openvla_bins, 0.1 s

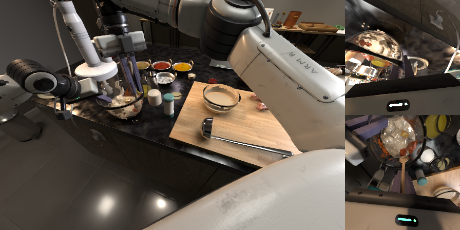R -131 -94 419, 11 79 60, 77 -44 45, 10. L -299 -65 523, 8 9 99, -96 27 5, 11. Base. Head -22 47. Camera 401, 0 -68 -73

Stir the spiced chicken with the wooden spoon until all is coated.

124 130 133 128 128 127 2 128 128 128 128 128 128 0 128 128 128 128 128
